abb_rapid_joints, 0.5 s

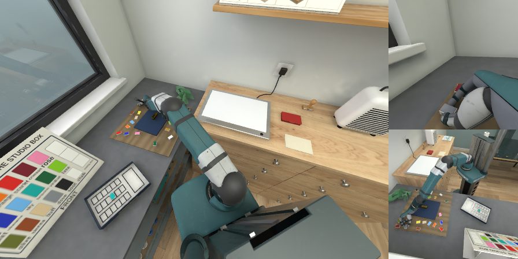R joints -15 68 61 -9 63, 849 251 23, 39 66 -64, 86 -51 0, 7, tips 15 31 124, 15 63 125, 7 43 69. Torso joints 568. Base. Camera 8 146 710, 54 -22 -81, -37 -93 0
MoveAbsJ [-15.1,68.4,60.9,-8.6,63.5], vmax, fine, tool0;
g_MoveTo 6.9;
Set_thumb [15.3,31.3,123.9];
Set_index [15.2,62.9,125.1];
Set_middle [6.7,43.5,68.9];
Set_torso [567.7];
Set_base [0.0,0.0,0.0];

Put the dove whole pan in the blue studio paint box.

MoveAbsJ [-14.5,60.0,75.9,-15.3,63.2], vmax, fine, tool0;
g_MoveTo 0.0;
Set_thumb [16.0,33.9,123.6];
Set_index [16.1,60.8,124.7];
Set_middle [6.6,43.4,68.9];
